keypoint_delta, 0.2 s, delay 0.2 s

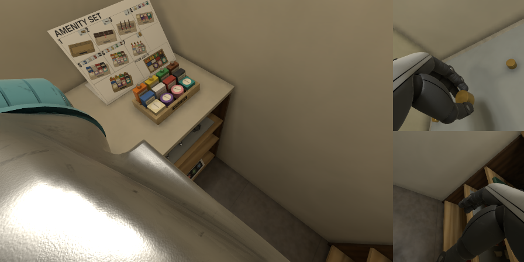R 305 737 -205, 0 100 0, 93 0 36, 96, tips 15 -12 123, 21 106 124, 4 106 125. L -582 392 82, -1 100 0, 97 1 -24, 18, tips 16 -30 124, 24 -63 125, 6 -63 125. Base. Head 40 58. Camera 1421, 0 85 53, 100 0 0

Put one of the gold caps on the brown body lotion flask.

R500500500t500500500 L552510593486500501516500496t501483495i498507498m500509497 E499500
